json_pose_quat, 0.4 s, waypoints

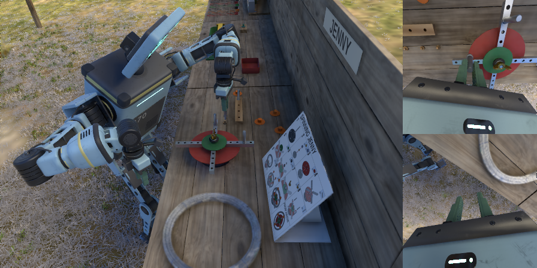R 402 -327 1046, 0 -1 -100, 97 -25 0, 34. L 431 192 1057, 0 0 -100, 27 -96 0, 13. Base. Camera 1047 -766 1811, -49 61 -62, 82 57 -8
{"right": {"position": [0.402, -0.327, 1.046], "rotation": [0.003, 0.792, 0.611, -0.001], "gripper": 0.034}, "left": {"position": [0.431, 0.192, 1.057], "rotation": [0.001, 0.991, 0.134, -0.001], "gripper": 0.013}, "base": [0.000, 0.000, 0.000]}

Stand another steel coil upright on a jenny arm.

{"right": {"position": [0.401, -0.327, 1.046]}, "left": {"position": [0.472, 0.061, 1.092], "rotation": [0.003, 0.991, 0.134, 0.000], "gripper": 0.000}}
